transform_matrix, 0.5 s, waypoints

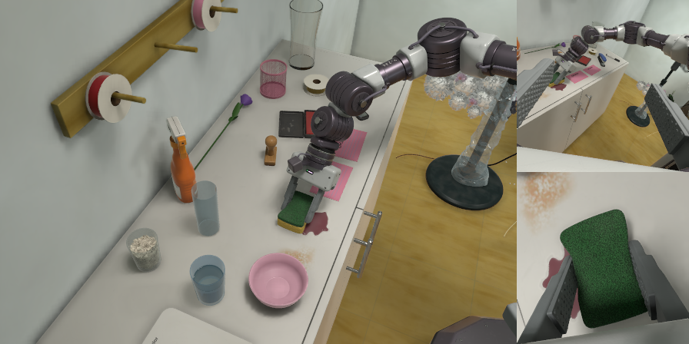R 546 -477 16, 49 30 -82, 52 -85 0, 53. L 509 15 408, -27 -95 -12, -96 26 6, 104. Camera 895 84 846, -28 -63 -72, -91 41 0
right matrix: 0.700 0.520 0.490 0.546 0.426 -0.854 0.298 -0.477 0.573 0.000 -0.820 0.016; gripper: 0.053
left matrix: 0.027 -0.962 -0.271 0.509 -0.137 0.265 -0.954 0.015 0.990 0.063 -0.125 0.408; gripper: 0.104

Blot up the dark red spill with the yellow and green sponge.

right matrix: 0.701 0.522 0.486 0.535 0.428 -0.853 0.299 -0.464 0.571 -0.002 -0.821 0.030; gripper: 0.052
left matrix: 0.027 -0.962 -0.271 0.510 -0.137 0.265 -0.955 0.014 0.990 0.063 -0.124 0.407
